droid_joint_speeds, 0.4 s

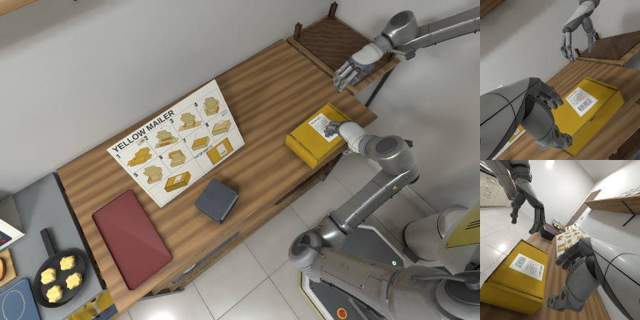R joints 68 67 -102 86 -6 40 66, 613 -220 191, 5 32 -95, 12 94 32, 64, tips 12 10 134, 26 90 138, 6 89 136, -11 88 132. L joints 25 14 -68 124 -17 -98 64, 465 -44 167, 19 -5 -98, -97 17 -20, 61, tips 12 -12 134, 25 -89 135, 7 -90 135, -11 -91 132. Torso joints 836. Base. Camera 311 450 916, 37 -22 -90, -59 -80 -5

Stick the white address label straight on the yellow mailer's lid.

[0.00, 0.04, 0.01, -0.03, 0.01, 0.10, -0.03, 0.37, 0.000, 0.002, -0.001, 0.000, 0.001, -0.003, 0.000, 0.000, 0.000, 0.001, 0.004, 0.000, -0.10, 0.38, 0.02, 0.43, 0.00, 0.16, -0.15, 0.38, 0.000, 0.000, 0.000, 0.000, 0.000, 0.000, 0.000, 0.000, 0.000, 0.000, 0.000, 0.000, 0.000, 0.000, 0.000, 0.000]
